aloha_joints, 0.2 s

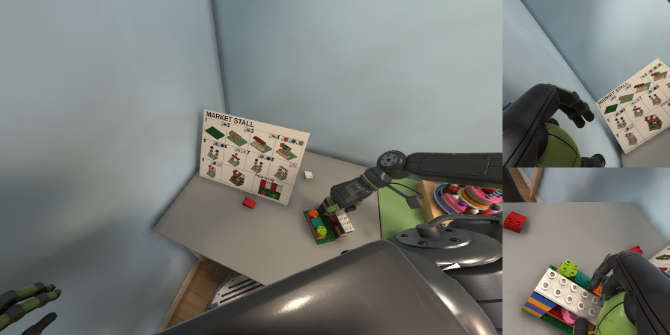R joints 30 101 -69 112 133 -51 -99, 224 -387 91, -9 1 -100, 12 99 0, 25, tips 16 19 107, 16 75 108, 6 43 69, -10 42 60, -21 40 55. L joints 54 133 -110 135 23 58 29, 198 302 271, 55 -54 -64, -45 46 -77, 42, tips 15 -18 124, 24 -76 126, 6 -75 125, -10 -40 66, -21 -39 59. Torso joints 412. Base. Head -19 51. Camera 91 -25 636, 60 -21 -77, -32 -95 0
[0.950, 2.323, -1.926, 2.352, 0.405, 1.010, 0.501, 0.44, 0.015, -0.018, 0.124, 0.024, -0.076, 0.126, 0.006, -0.075, 0.125, -0.010, -0.040, 0.066, -0.021, -0.039, 0.059, 0.517, 1.770, -1.207, 1.959, 2.328, -0.892, -1.719, 0.26, 0.016, 0.019, 0.107, 0.016, 0.075, 0.108, 0.006, 0.043, 0.069, -0.010, 0.042, 0.060, -0.021, 0.040, 0.055, 0.412, 0.000, 0.000, 0.000, -0.330, 0.885]

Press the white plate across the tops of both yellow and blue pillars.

[0.950, 2.323, -1.927, 2.351, 0.404, 1.012, 0.501, 0.44, 0.015, -0.018, 0.124, 0.024, -0.076, 0.126, 0.006, -0.075, 0.125, -0.010, -0.040, 0.066, -0.021, -0.039, 0.058, 0.530, 1.813, -1.226, 1.996, 2.352, -0.852, -1.765, 0.26, 0.016, 0.019, 0.107, 0.016, 0.074, 0.108, 0.006, 0.044, 0.073, -0.010, 0.042, 0.064, -0.021, 0.040, 0.057, 0.412, 0.000, 0.000, 0.000, -0.330, 0.885]
